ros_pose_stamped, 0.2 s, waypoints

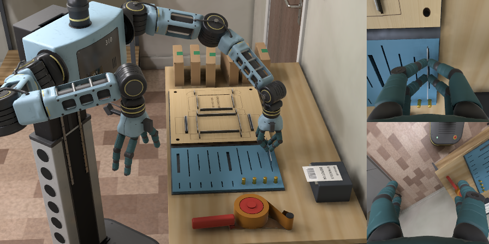R 438 -255 1168, 0 0 -100, 0 100 0, 112, tips 19 -66 131, 19 66 131, -19 66 131, -19 -66 131. L 557 338 856, 0 1 -100, 85 53 0, 0, tips 19 5 130, 19 -7 130, -19 -6 131, -19 6 131. Base. Camera 1151 -1137 2056, -44 69 -57, 85 53 -2
right_pose: {position: {x: 0.4377, y: -0.2553, z: 1.1679}, orientation: {x: 0.000, y: -1.000, z: -0.001, w: 0.001}}
right_gripper: {position: 0.1117}
right_thumb: {thumb_x: 0.0186, thumb_y: -0.0658, thumb_z: 0.1312}
right_index: {index_x: 0.0186, index_y: 0.0657, index_z: 0.1312}
right_middle: {middle_x: -0.0186, middle_y: 0.0657, middle_z: 0.1312}
right_ring: {ring_x: -0.0186, ring_y: -0.0657, ring_z: 0.1312}
left_pose: {position: {x: 0.5572, y: 0.3381, z: 0.8556}, orientation: {x: -0.483, y: -0.876, z: -0.003, w: 0.001}}
left_gripper: {position: 0.0000}
left_thumb: {thumb_x: 0.0186, thumb_y: 0.0054, thumb_z: 0.1302}
left_index: {index_x: 0.0186, index_y: -0.0067, index_z: 0.1304}
left_middle: {middle_x: -0.0186, middle_y: -0.0064, middle_z: 0.1306}
left_ring: {ring_x: -0.0186, ring_y: 0.0057, ring_z: 0.1306}
base: {forward: 0.0000, left: 0.0000, turn_left: 0.000}

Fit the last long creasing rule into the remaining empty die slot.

right_pose: {position: {x: 0.4374, y: -0.2549, z: 1.1682}, orientation: {x: 0.000, y: -1.000, z: 0.000, w: 0.001}}
left_pose: {position: {x: 0.5178, y: 0.3666, z: 0.8709}, orientation: {x: -0.557, y: -0.830, z: 0.001, w: -0.002}}
left_thumb: {thumb_x: 0.0186, thumb_y: -0.0100, thumb_z: 0.1215}
left_index: {index_x: 0.0186, index_y: 0.0159, index_z: 0.1169}
left_middle: {middle_x: -0.0186, middle_y: 0.0173, middle_z: 0.1155}
left_ring: {ring_x: -0.0186, ring_y: -0.0168, ring_z: 0.1160}
base: {forward: 0.0000, left: -0.0001, turn_left: 0.000}
